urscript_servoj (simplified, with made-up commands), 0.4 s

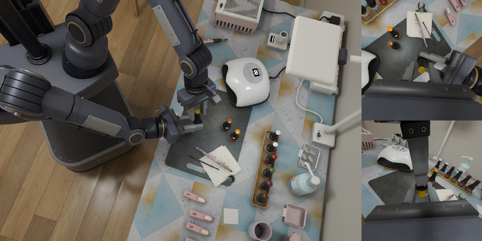R joints -45 79 -2 72 123 30 7, 457 390 103, 20 92 -34, 94 -8 33, 27. L joints 30 14 3 108 -12 33 162, 442 396 146, 33 -5 -94, 5 -100 7, 34. Torso joints 441. Camera 701 170 1017, -28 18 -94, 45 89 4
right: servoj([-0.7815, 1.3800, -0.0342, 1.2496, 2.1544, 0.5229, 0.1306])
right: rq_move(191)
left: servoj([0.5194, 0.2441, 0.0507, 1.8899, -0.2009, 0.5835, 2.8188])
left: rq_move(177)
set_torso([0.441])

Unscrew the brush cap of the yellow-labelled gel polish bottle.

right: rq_move(255)
left: servoj([0.6372, 0.2406, 0.1610, 1.9013, -0.1812, 0.5594, 2.2729])
